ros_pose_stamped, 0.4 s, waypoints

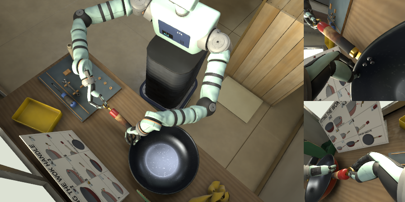R 642 -61 153, -13 97 -21, 86 0 -52, 0, tips 14 37 103, 17 46 104, 3 44 104. L 701 139 82, 46 28 -84, -11 96 26, 0, tips 13 -34 103, 18 -43 105, 3 -43 103. Base. Camera 905 305 1070, -39 -20 -90, -55 83 6
right_pose: {position: {x: 0.6420, y: -0.0607, z: 0.1526}, orientation: {x: -0.654, y: -0.422, z: -0.267, w: 0.568}}
right_gripper: {position: 0.0000}
right_thumb: {thumb_x: 0.0144, thumb_y: 0.0373, thumb_z: 0.1029}
right_index: {index_x: 0.0172, index_y: 0.0462, index_z: 0.1040}
right_middle: {middle_x: 0.0031, middle_y: 0.0435, middle_z: 0.1039}
left_pose: {position: {x: 0.7013, y: 0.1388, z: 0.0825}, orientation: {x: -0.023, y: 0.959, z: 0.140, w: 0.245}}
left_gripper: {position: 0.0000}
left_thumb: {thumb_x: 0.0126, thumb_y: -0.0341, thumb_z: 0.1032}
left_index: {index_x: 0.0178, index_y: -0.0428, index_z: 0.1047}
left_middle: {middle_x: 0.0032, middle_y: -0.0434, middle_z: 0.1031}
base: {forward: 0.0000, left: 0.0000, turn_left: 0.000}

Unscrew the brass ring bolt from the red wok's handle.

right_pose: {position: {x: 0.6414, y: -0.0652, z: 0.1544}, orientation: {x: -0.671, y: -0.385, z: -0.248, w: 0.583}}
right_thumb: {thumb_x: 0.0143, thumb_y: 0.0355, thumb_z: 0.1035}
right_index: {index_x: 0.0176, index_y: 0.0473, index_z: 0.1043}
right_middle: {middle_x: 0.0027, middle_y: 0.0457, middle_z: 0.1042}
left_pose: {position: {x: 0.7010, y: 0.1387, z: 0.0835}, orientation: {x: -0.023, y: 0.959, z: 0.140, w: 0.246}}
left_gripper: {position: 0.0004}
left_thumb: {thumb_x: 0.0201, thumb_y: -0.0750, thumb_z: 0.0722}
left_index: {index_x: 0.0148, index_y: -0.0165, index_z: 0.0875}
left_middle: {middle_x: 0.0055, middle_y: -0.0233, middle_z: 0.0878}
base: {forward: 0.0001, left: 0.0000, turn_left: 0.000}
